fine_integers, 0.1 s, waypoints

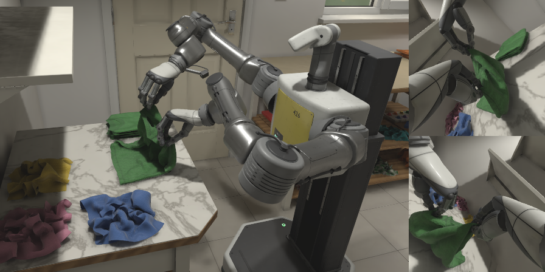R 568 -131 987, 47 5 -88, 68 61 40, 0, tips 18 48 132, 25 63 135, 6 61 134, -11 57 131. L 537 -21 908, 46 -6 -88, -66 64 -39, 0, tips 18 -47 133, 26 -62 136, 6 -60 135, -11 -55 131. Base. Camera 752 901 1457, -30 -82 -49, -95 31 5
56821,-13129,98713,11718,24338,3537,0,1823,4760,13212,2546,6261,13544,646,6106,13449,-1091,5664,13149,53674,-2104,90838,-11279,24630,-3569,0,1802,-4668,13279,2600,-6203,13592,610,-5998,13485,-1131,-5516,13144,0,0,0

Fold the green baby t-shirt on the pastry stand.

59379,-12784,98750,11846,24281,3599,0,1925,6262,12495,2296,4907,13028,630,5614,13231,-1094,5752,13152,56231,-1752,90778,-11321,24599,-3555,0,1997,-6445,12490,2308,-4804,13063,653,-5442,13253,-1133,-5604,13147,-2199,-306,1
